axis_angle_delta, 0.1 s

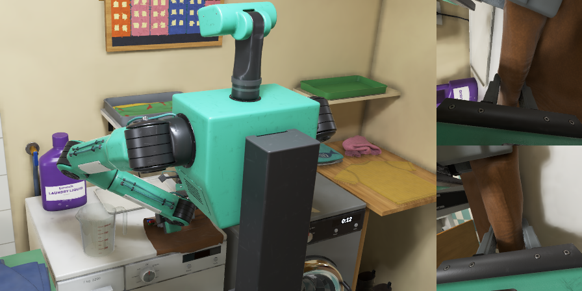R 481 -69 32, -46 13 -88, 89 0 -46, 40. L 492 40 38, 83 2 -56, -56 1 -83, 30. Base. Camera -1005 691 991, 80 -47 -38, -49 -87 5

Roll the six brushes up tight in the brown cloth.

right position: 0.0 0.1 0.0; rotation: -0.02 -1.00 0.00 0.6; gripper: 3.9
left position: 0.0 -0.1 -0.1; rotation: 0.03 0.11 -0.99 0.5; gripper: 4.5
